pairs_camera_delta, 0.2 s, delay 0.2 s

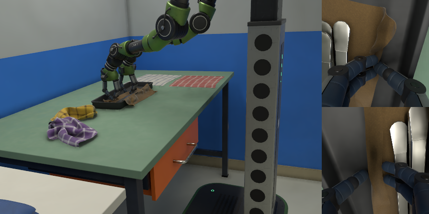R -175 -89 1688, 8 96 27, 91 5 -42, 22, tips 0 -20 146, 12 18 146, -12 19 147. L -241 -48 1558, 9 96 28, -94 -1 34, 0, tips 0 7 146, 12 -5 147, -12 -4 147. Base. Camera 1204, -5 -96 -28

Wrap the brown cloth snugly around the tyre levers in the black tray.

R: position x=+0 y=+0 z=+0 rotation rx=+0.0 ry=+0.0 rz=-0.1 grip=+3 thumb thumb_x=+0 thumb_y=-1 thumb_z=+0 index index_x=+0 index_y=+3 index_z=+1 middle middle_x=+0 middle_y=+0 middle_z=+0 | L: position x=-4 y=+1 z=+1 rotation rx=+0.0 ry=-0.1 rz=+0.1 thumb thumb_x=+0 thumb_y=-18 thumb_z=-9 index index_x=+0 index_y=+13 index_z=-6 middle middle_x=+0 middle_y=+14 middle_z=-7
